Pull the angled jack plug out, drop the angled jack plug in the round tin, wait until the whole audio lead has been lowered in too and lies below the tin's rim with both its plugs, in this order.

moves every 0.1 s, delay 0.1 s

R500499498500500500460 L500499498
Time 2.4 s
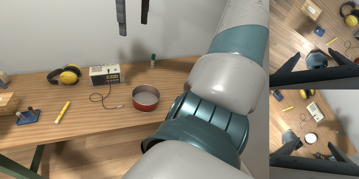C545 R504551383500600500556500583128e584506364 L395574312500600500556500583128e376542237

R496505501500503500460
R488515505500509500460
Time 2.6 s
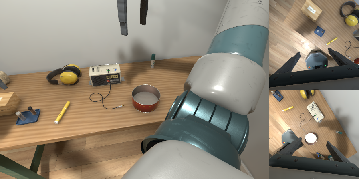C545 R504551383500600500556500583113e584506364 L395574312500600500556500583128e376542237

R480526509500515500460
R474535512500519500460
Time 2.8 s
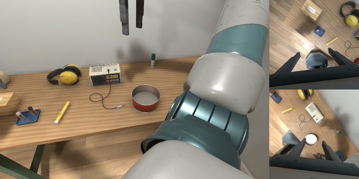C545 R501554384500600500561500579059e583506364 L394574312500600500556500583128e376542237

R471539514501521500483
R470540515501522500500
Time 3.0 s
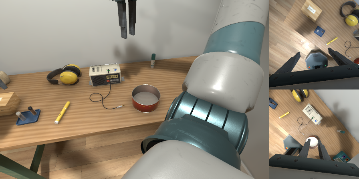C545 R498559386500600499568500574033e579504365 L394574312500600500556500583128e376542237

R470540515501523501500
R470540515501523501500
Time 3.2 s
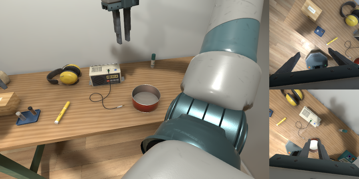C545 R491568389501600500579499561030e574503367 L395574312500600500556500583128e376542236

R469541515501523501500
R469542515501523501500
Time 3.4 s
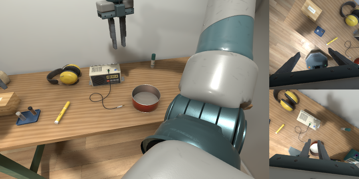C545 R486575392501600500587499549030e569502369 L395574312500600500556500583128e376542236

R470544514501521501500
R472546514501518502500
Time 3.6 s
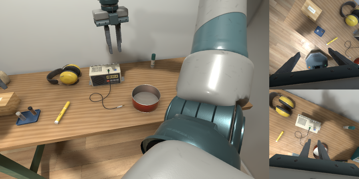C545 R482581394501600500592499540030e562501370 L395574312500600500556500583128e376542236

R475547512500514502500
R479547510500510502500
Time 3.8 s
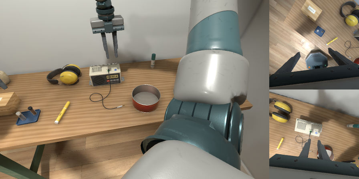C545 R477590397501600500596499529030e556502373 L395574312500600500556500583128e376542236

R483544507501506501500
R487539506501503501500
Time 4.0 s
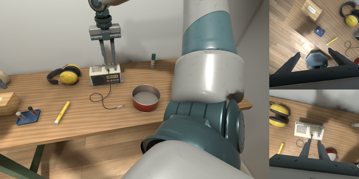C545 R472600399501600499598499521030e550504375 L395574311500600500556500583128e376542236

R492528503
R496514501
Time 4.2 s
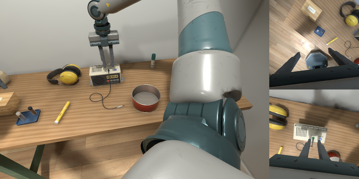C545 R470606400501600500598499520030e546506377 L395574311500600500556500583128e376542236

R499504499
hold
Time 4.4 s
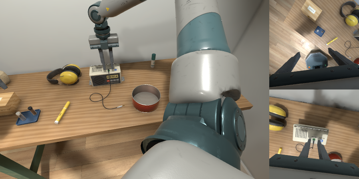C545 R469610401500600500598500519030e544507377 L395574311500600500556500583128e376542236

hold
hold
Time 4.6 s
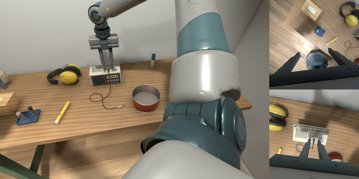C545 R469610401500600500598500519030e544508378 L395574311500600500556500583128e376542236

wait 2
R501497498
hold
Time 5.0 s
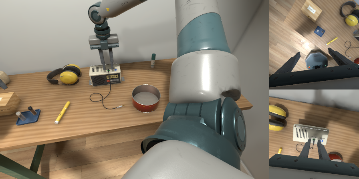C545 R469610401500600500598500519030e544508378 L395574311500600500556500583128e376542236

hold
hold
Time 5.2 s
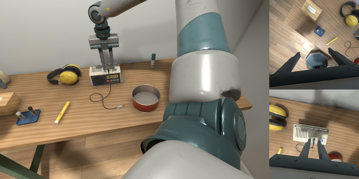C545 R469610400500600500598500519030e544507377 L395574311500600500556500583128e376542236

hold
R500500498
R500502498500501500500
R499505498
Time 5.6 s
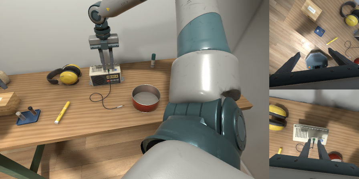C545 R469610400500600500598500519030e544507377 L395574311500600500556500583128e376542236

R500506499
R500506499500501500500
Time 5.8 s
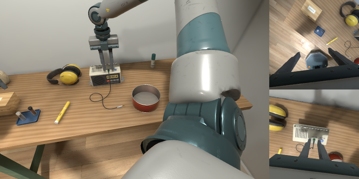C545 R469611400500600500598500519030e544508378 L395574311500600500556500583128e376542236

R500505499
R500505498
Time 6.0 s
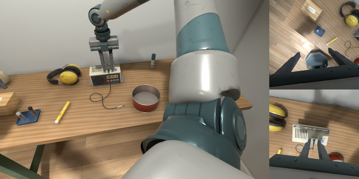C545 R469612400500600500598500518030e543508378 L395574311500600500556500583128e376542236

R500505498
R501506498
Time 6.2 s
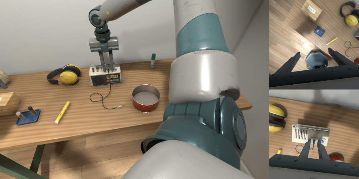C545 R469613400500600500598500518030e543509378 L395574311500600500556500583128e376542236

R501506499
R500499499
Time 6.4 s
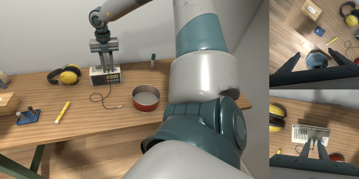C545 R469614400500600500598500518030e543509378 L395574311500600500556500583128e376542236

hold
hold
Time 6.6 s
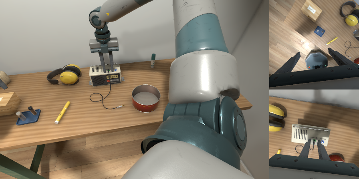C545 R469614401500600500598500518030e542509379 L395574312500600500556500583128e376542237

hold
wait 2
R501499499501500500470
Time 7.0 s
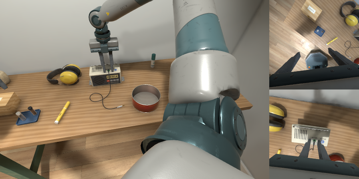C545 R469614400500600500598500518030e543509378 L395574312500600500556500583128e376542237

hold
hold
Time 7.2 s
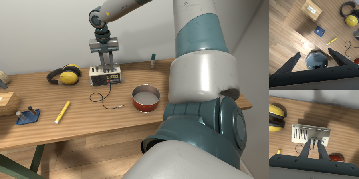C545 R469614400500600500598500518030e543509378 L395574312500600500556500583128e376542237

hold
hold
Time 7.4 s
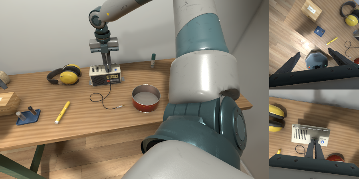C545 R469614400500600500598500518007e543509378 L395574312500600500556500583128e376542237

R501497498
R501495498
R501492498
R501489498
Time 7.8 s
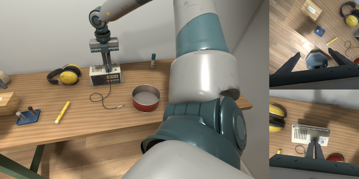C545 R469614400500600500598500518006e543509378 L395574311500600500556500583128e376542236

R501484498
R500480498
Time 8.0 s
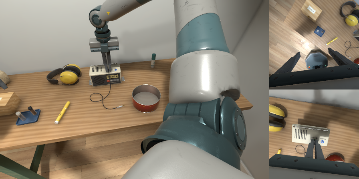C545 R469613400500600500598500518006e544508378 L395574311500600500556500583128e376542236

R500475498
R500473499
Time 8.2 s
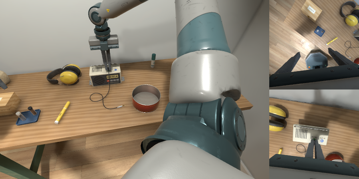C545 R469610400500600500598500518006e544507377 L395574311500600500556500583128e376542236

R500479499
hold
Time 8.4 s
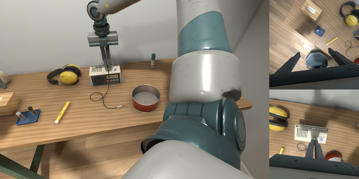C545 R469607400500600501598500518006e545505376 L395574311500600500556500583128e376542236

hold
hold
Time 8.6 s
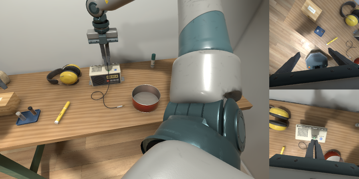C545 R469603400500600500598500518006e545505376 L395574311500600500556500583128e376542236

hold
hold
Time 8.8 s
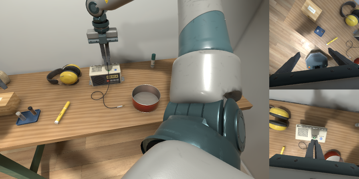C545 R469603400500600500598500518006e545504376 L395574311500600500556500583128e376542236

R507497495500505500500
R514496490500511500500
